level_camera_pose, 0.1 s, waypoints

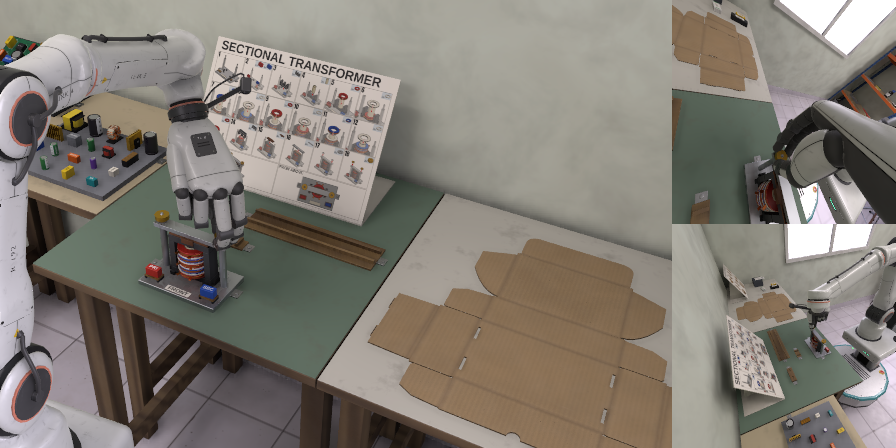R -154 770 1032, 1 100 0, 43 -1 -90, 12, tips 20 50 176, 35 82 178, 8 86 177, -14 58 83, -30 58 75. Base. Camera 899, 3 58 81, 100 -5 0
R462692508501600500543499410012t500500500i500500500m500500500r500500500l500500500 B500500500

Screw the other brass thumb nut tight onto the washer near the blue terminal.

R462692508500600500525500403000t507540482i495480492m499480490r500500499l500500498 B499500500
